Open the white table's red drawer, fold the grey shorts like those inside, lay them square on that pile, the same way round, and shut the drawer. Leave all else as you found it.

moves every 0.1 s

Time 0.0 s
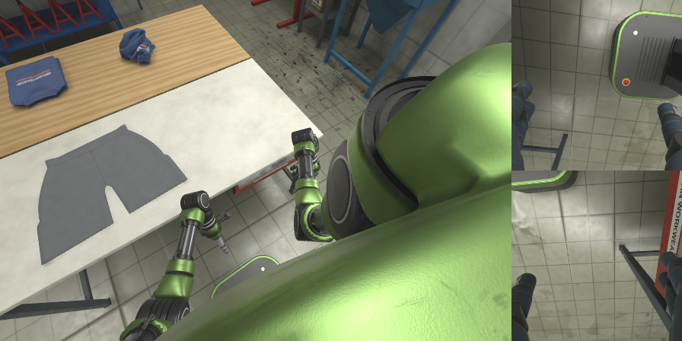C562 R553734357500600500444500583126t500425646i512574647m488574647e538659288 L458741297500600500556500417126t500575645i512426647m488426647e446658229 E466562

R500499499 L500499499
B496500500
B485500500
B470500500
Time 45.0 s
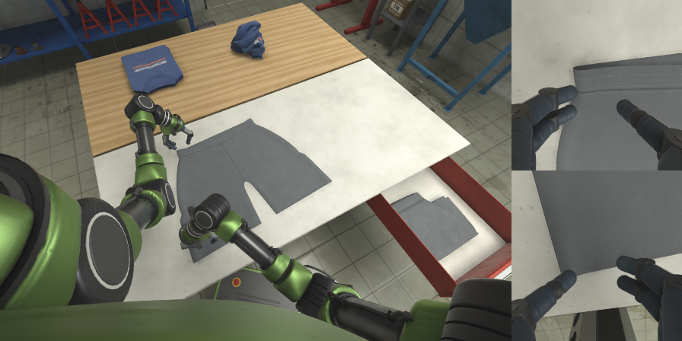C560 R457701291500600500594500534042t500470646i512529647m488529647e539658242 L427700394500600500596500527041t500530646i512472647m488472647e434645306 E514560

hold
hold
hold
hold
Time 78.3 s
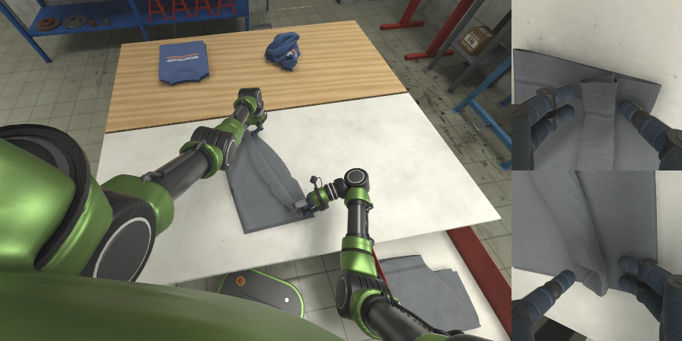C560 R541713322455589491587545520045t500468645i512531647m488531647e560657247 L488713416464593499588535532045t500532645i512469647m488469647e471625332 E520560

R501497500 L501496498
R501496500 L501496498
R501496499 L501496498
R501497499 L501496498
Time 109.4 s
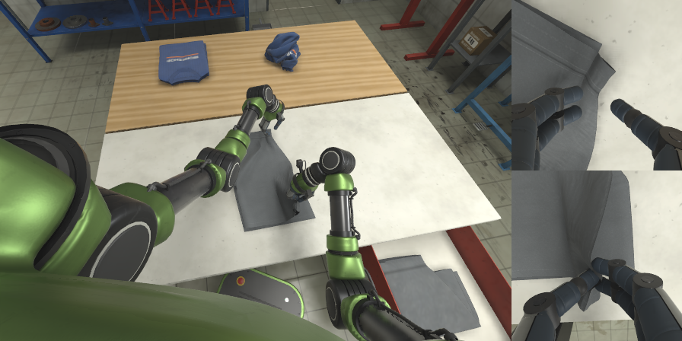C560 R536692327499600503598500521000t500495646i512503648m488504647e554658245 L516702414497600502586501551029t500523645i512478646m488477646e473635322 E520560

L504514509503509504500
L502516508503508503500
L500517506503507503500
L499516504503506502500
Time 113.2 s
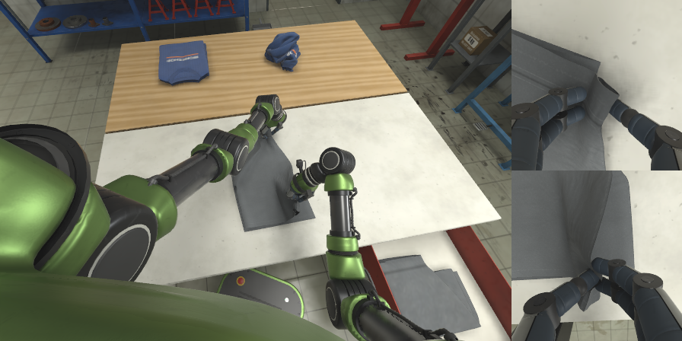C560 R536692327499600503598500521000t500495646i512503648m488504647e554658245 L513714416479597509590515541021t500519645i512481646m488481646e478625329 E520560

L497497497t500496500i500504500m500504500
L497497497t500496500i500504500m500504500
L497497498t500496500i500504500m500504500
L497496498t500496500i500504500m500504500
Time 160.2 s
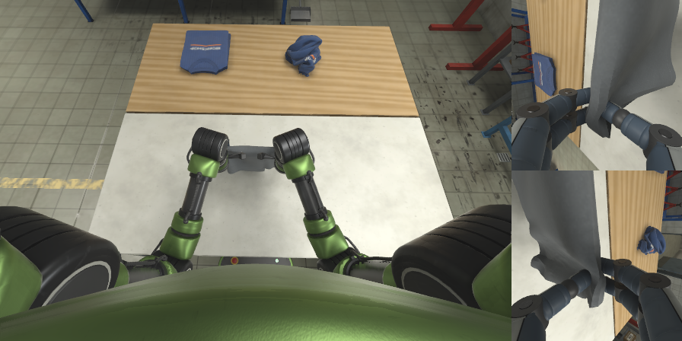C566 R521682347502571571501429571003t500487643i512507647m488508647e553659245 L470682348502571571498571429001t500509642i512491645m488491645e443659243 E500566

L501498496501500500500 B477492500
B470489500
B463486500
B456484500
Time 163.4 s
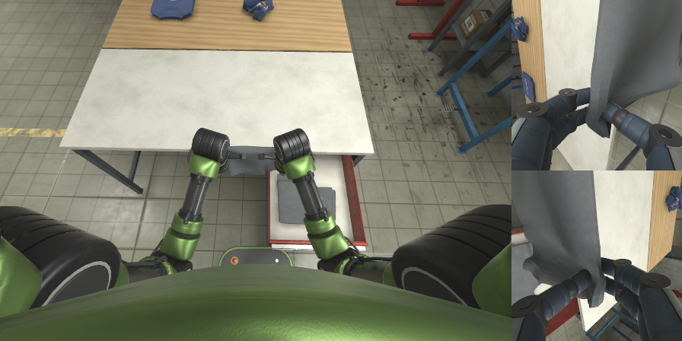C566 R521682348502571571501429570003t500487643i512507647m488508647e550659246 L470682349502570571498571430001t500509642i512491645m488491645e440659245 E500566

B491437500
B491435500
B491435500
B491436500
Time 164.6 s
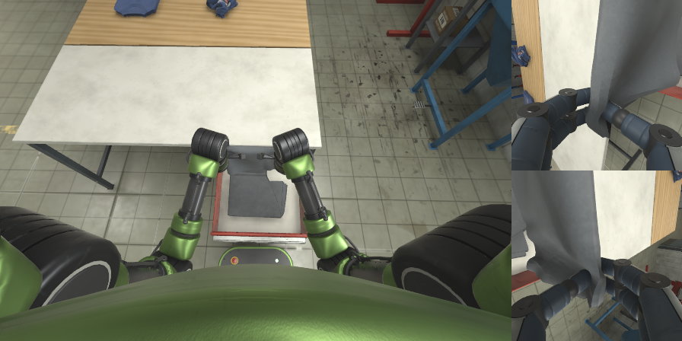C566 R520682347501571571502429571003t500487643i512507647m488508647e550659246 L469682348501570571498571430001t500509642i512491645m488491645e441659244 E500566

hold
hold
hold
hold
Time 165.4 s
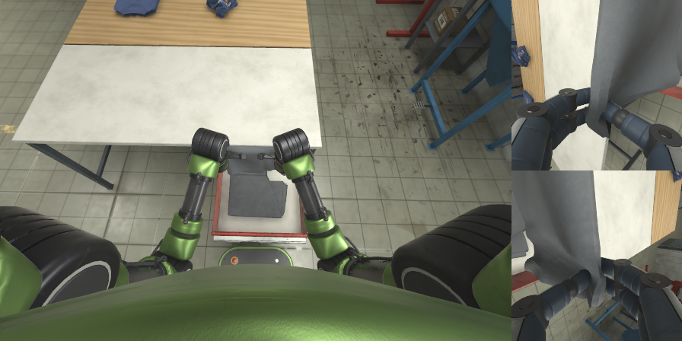C566 R521682347502571571501429571003t500487643i512507647m488508647e552659246 L470682348502570571498571430001t500509642i512491645m488491645e442659244 E500566

hold
hold
hold
hold
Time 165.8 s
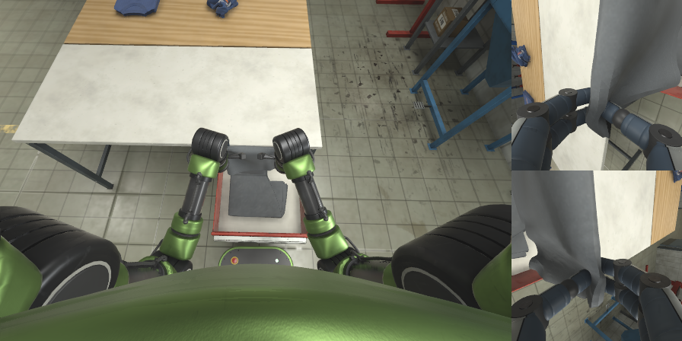C566 R521682347502571571501429571003t500487643i512507647m488508647e553659245 L470682348502570571498571430001t500509642i512491645m488491645e443659244 E500566

hold
hold
hold
hold
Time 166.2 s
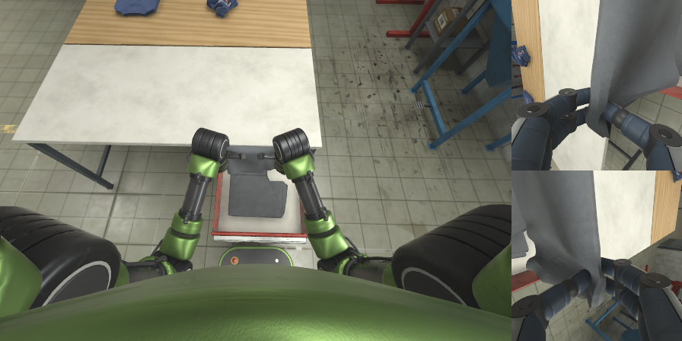C566 R521682347502571571501429571003t500487643i512507647m488508647e553659245 L470682348502570571498571430001t500509642i512491645m488491645e443659244 E500566

hold
hold
hold
hold
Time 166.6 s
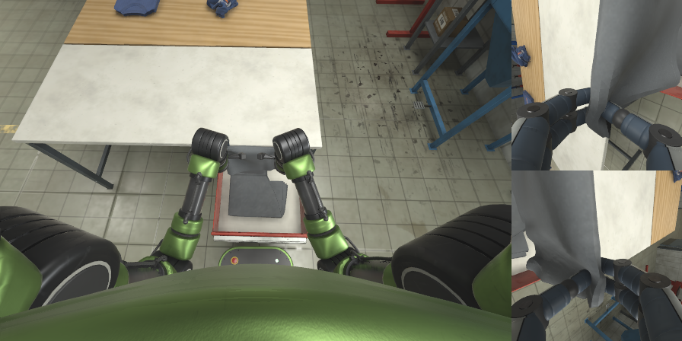C566 R521682347502571571501429571003t500487643i512507647m488508647e553659245 L470682348502570571498571430001t500509642i512491645m488491645e443659244 E500566

hold
hold
R501500503499500500500 L500500503499500500500
R501501508 L501501508
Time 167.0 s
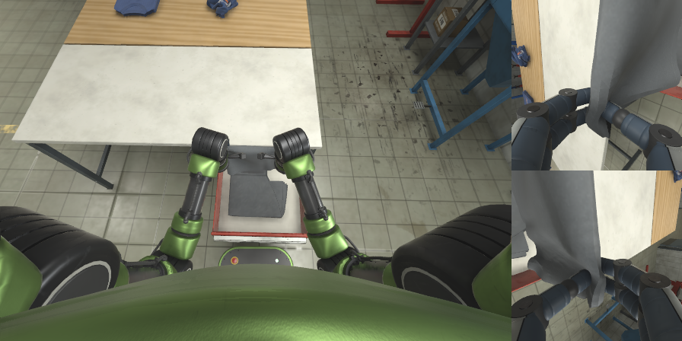C566 R521682348502571570501430571003t500487643i512507647m488508647e553659246 L470682349502571571498571429001t500509642i512491645m488491645e443659244 E500566

R502504515497500500500 L502504515497500500500
R503506521496500500500 L503506521496500500500
R504509527495500500500 L503509527495500500500
R504511530494500500500 L504511530494500500500
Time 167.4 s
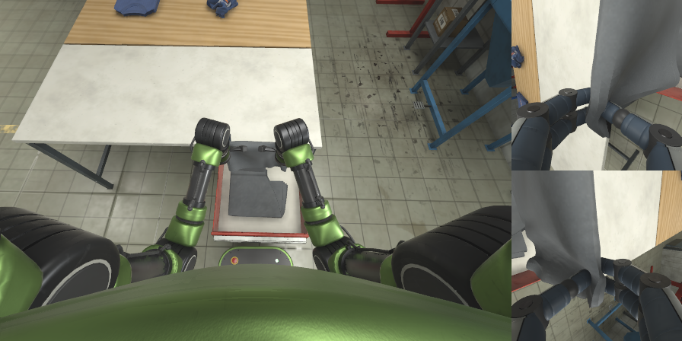C566 R522685355502574567501433574003t500487643i512507647m488508647e550659252 L471685356502574567498568426001t500509642i512491645m488491645e445659252 E500566

R504513531493500500500 L504513531493500501500
R505514530493500501500 L504514530493500501500
R504516528493500501500 L503515528493500500500
R504517526493500501500 L503517526493500500500
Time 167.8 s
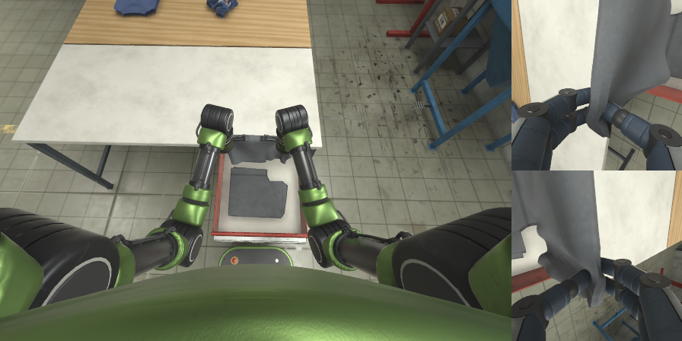C566 R523690364501579561502439579003t500487643i512507647m488508647e547657263 L472690366501579561498561421001t500509642i512491645m488491645e448657263 E500566

R503518524494500500500 L502518524493500500500
R503519522494500500500 L502519522493500500500
R502520519493500500500 L501519520493500500500
R501520517493500500500 L501520518493500500500
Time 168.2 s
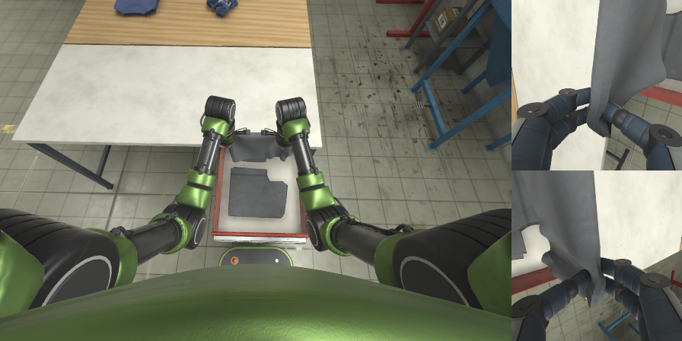C566 R524697372501584555502445584003t500487643i512507647m488508647e546654272 L473697373501584555498555416001t500509642i512491645m488491645e451654273 E500566

R501521516492500500500 L500521516492500500500
R501523515491500500500 L500523514492500500500
R501525513491500500500 L500525513491500500500
R501527512490500500500 L501527512491500501500
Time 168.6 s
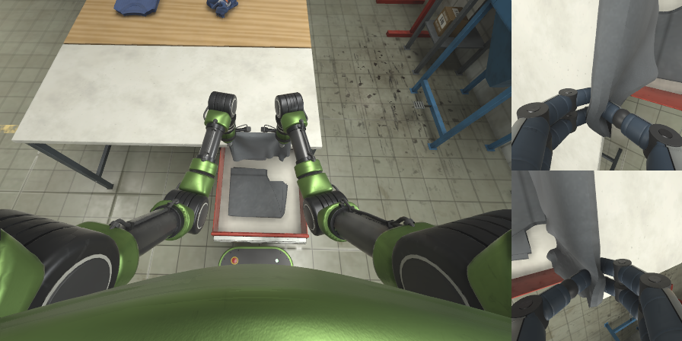C566 R524705377501589546502454589003t500487643i512507646m488508647e544651281 L473705378501589547498547412001t500509642i512491645m488491645e452651282 E500566

R500529511490500501500 L500529511490500501500
R500530510490500501500 L500530510490500500500
R500529508491500501500 L500529508491500500500i500520490
R500526506492500500500 L500526506492500500500
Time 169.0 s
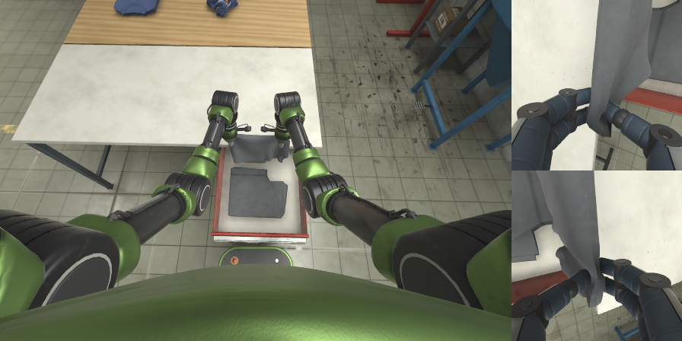C566 R524715380500593536502464593003t500487643i512507646m488508647e543646290 L473715381501593537498537407001t500509642i512491645m488491645e454645292 E500566

R500521503494500500500 L500521503494500500500
R500515501496500500500 L499515501495500500500
R501508499 L500509500
L500503499
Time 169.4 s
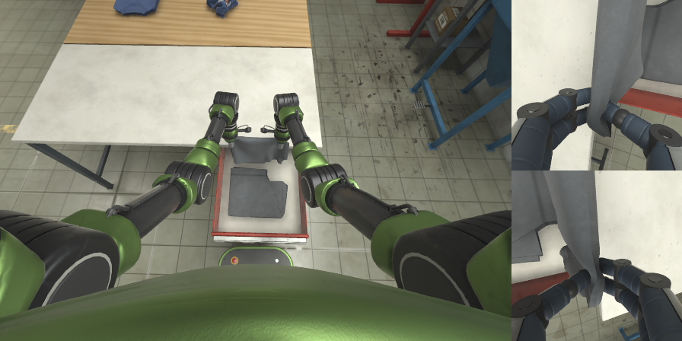C566 R524720381501595532502468595003t500487644i512507646m488507647e542642296 L473720382500595532498532405001t500509642i512491645m488491645e455641298 E500566

R501500498499500500500
R500499499
hold
hold
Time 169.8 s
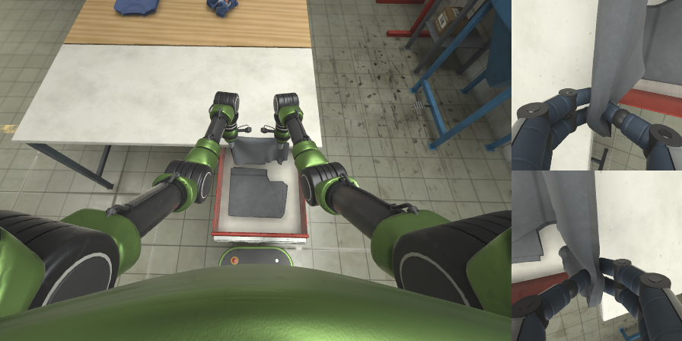C566 R524721381501595531502469595003t500487644i512507646m488507647e542641297 L473720382500595532498532405001t500509642i512491645m488491645e455640299 E500566

hold
hold
hold
L499499498
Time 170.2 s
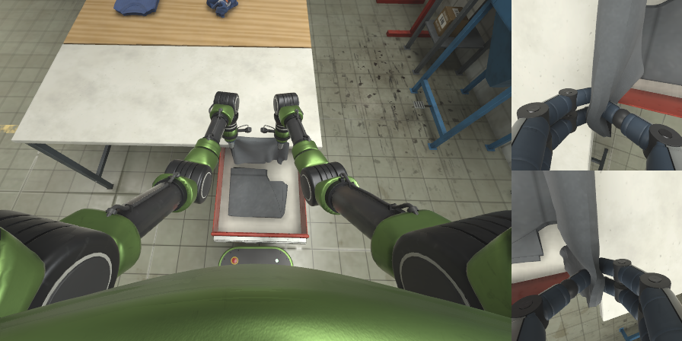C566 R524721381501595531502469595003t500487644i512507646m488507647e542641297 L473720382500595532498532405001t500509642i512491645m488491645e455640299 E500566

hold
hold
hold
hold
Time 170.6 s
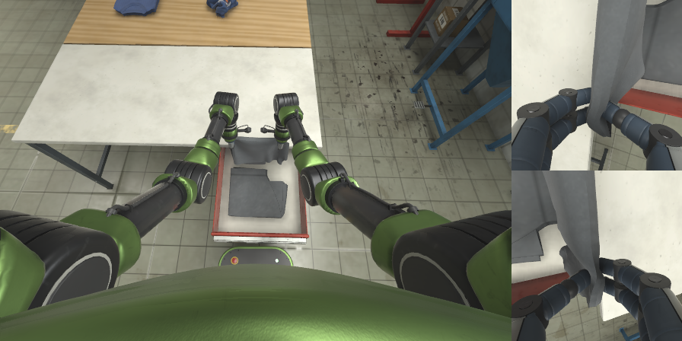C566 R524721381501595531502469595003t500487644i512507646m488507647e542641297 L473720382500595532498532405001t500509642i512491645m488491645e455640298 E500566

hold
hold
hold
hold
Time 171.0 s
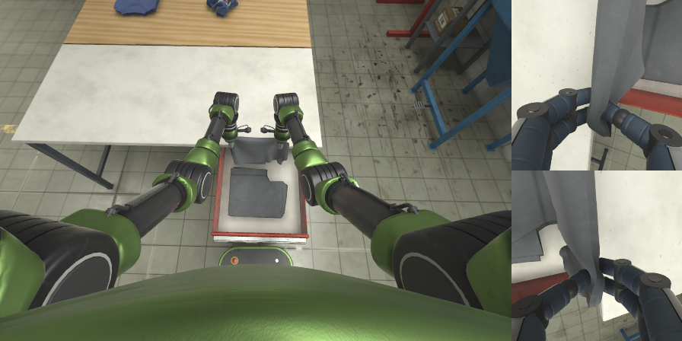C566 R524721381501595531502469595003t500487644i512507646m488507647e542641297 L473720382500595532498532405001t500509642i512491645m488491645e455640298 E500566

hold
hold
hold
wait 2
R500500498 L500499499
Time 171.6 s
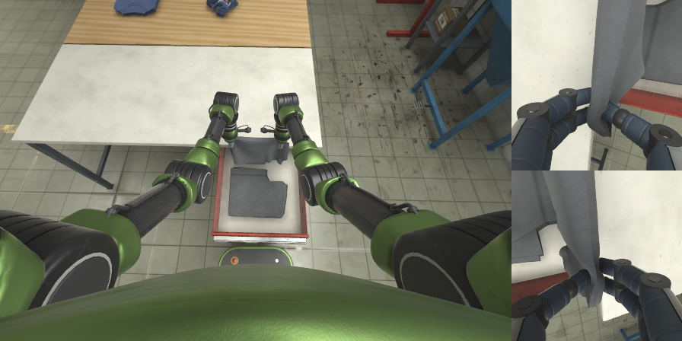C566 R524721381501595531502469595003t500487644i512507646m488507647e542641297 L473720382500595532498532405001t500509642i512491645m488491645e455640298 E500566

R500505498e500505502 L499505499e500504503
R500514498e500514502 L499513499e500513503
R501522498e500522503 L499522498e500522503
R501526499e500525503 L500526499e500525503
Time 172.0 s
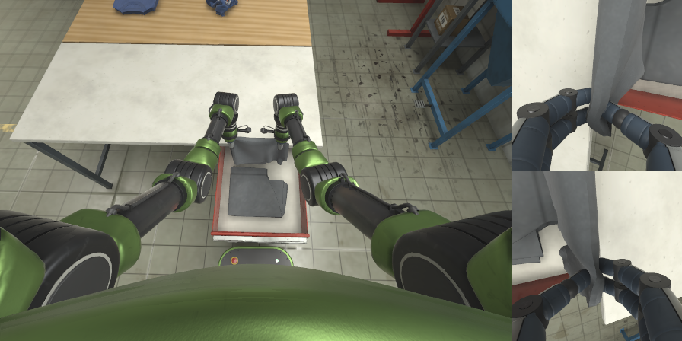C566 R524721381501595531502469595003t500487644i512507646m488507647e542641297 L473721382500595532498532405001t500509642i512491645m488491645e455640299 E500566

R501525499e500525503 L500525499e500526502
R500518499e500519503 L500519499e501519503
R500509499
hold
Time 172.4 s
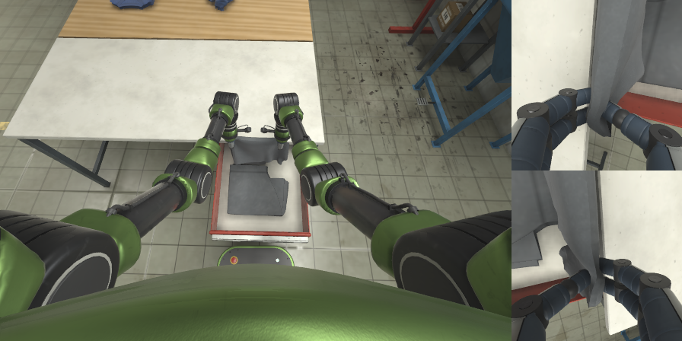C566 R524720381501595531502469595003t500487644i512507646m488507647e542641297 L473720382500595532498532405001t500509642i512491645m488491645e455640298 E500566

hold
hold
hold
hold
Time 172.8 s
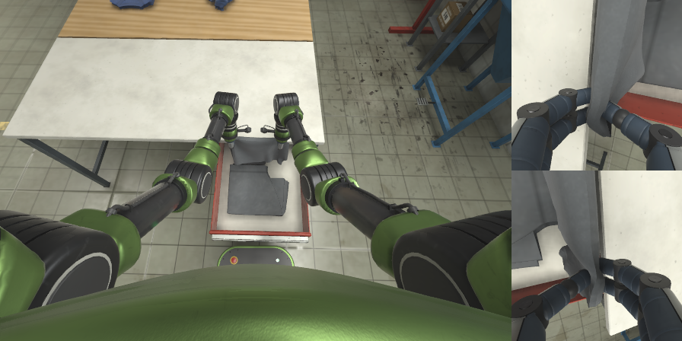C566 R524720381501595531502469595003t500487644i512507646m488507647e542641297 L473720382500595532498532405001t500509642i512491645m488491645e455640299 E500566

hold
L500498499
R500499502 L499498502
R500500506 L499499506
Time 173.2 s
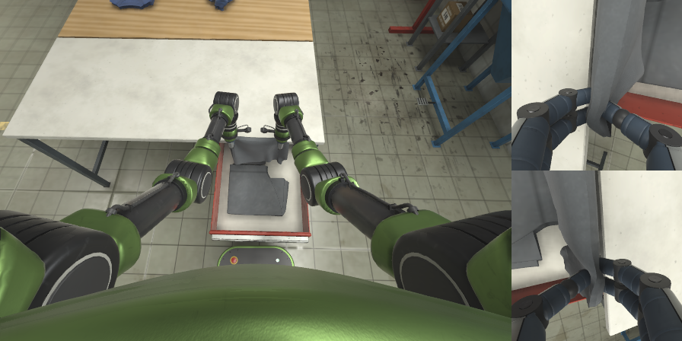C566 R524721381501595531502469595003t500487644i512507646m488507647e542641297 L473720382500595532498532405001t500509642i512491645m488491645e455640299 E500566

R499501511499500500500 L499501511499500500500
R499503513 L498503513
R499505511 L498506510498500500500
R499509506499500500500 L498509505
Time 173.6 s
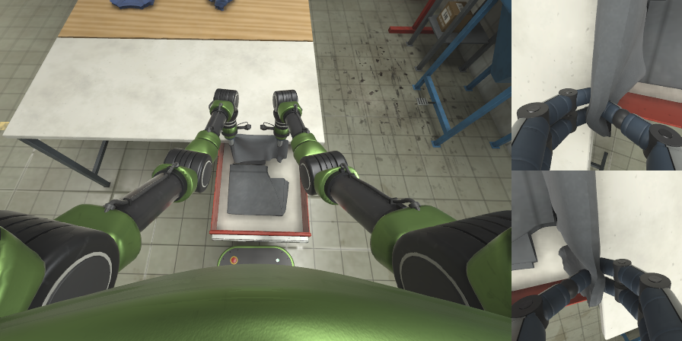C566 R524722385501595531502469595003t500487644i512507646m488507647e541636304 L472722386501595530498530405001t500509642i512491645m488491645e456635305 E500566

R499514498 L499513498
R500517492 L499517492
R500519488 L499519488
R500519487 L500519487
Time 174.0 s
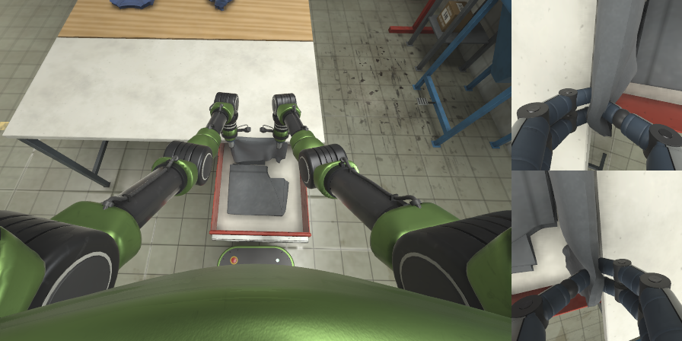C566 R524726384501595530502470595003t500487644i512507646m488507647e540634306 L472726385500595530498530405001t500509642i512491645m488491645e456632308 E500566

R500518485 L500518485
R500516484 L500516484
R500513482 L499513481
R500510480 L499510480
